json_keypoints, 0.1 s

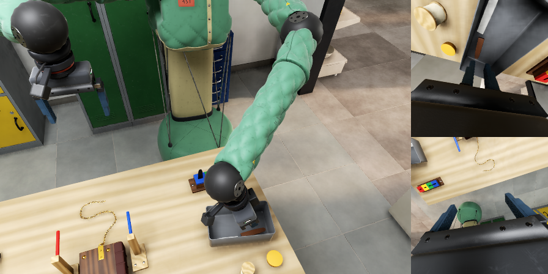R 785 -406 344, 0 0 -100, 0 -100 0, 110. L 999 -28 77, 5 40 -92, -99 -6 -8, 21. Camera 1316 -226 798, -65 15 -74, 22 98 0
{"right": {"points": [784.8, -405.8, 464.4, 784.7, -340.7, 344.5, 784.5, -470.7, 344.4]}, "left": {"points": [993.5, -76.1, 186.5, 979.0, -29.8, 74.9, 1019.8, -27.1, 78.2]}}

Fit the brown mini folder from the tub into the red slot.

{"right": {"points": [785.1, -405.2, 464.2, 785.1, -340.2, 344.3, 784.9, -470.2, 344.2]}, "left": {"points": [996.6, -79.1, 158.7, 982.2, -28.6, 48.8, 1023.1, -26.4, 52.2]}}
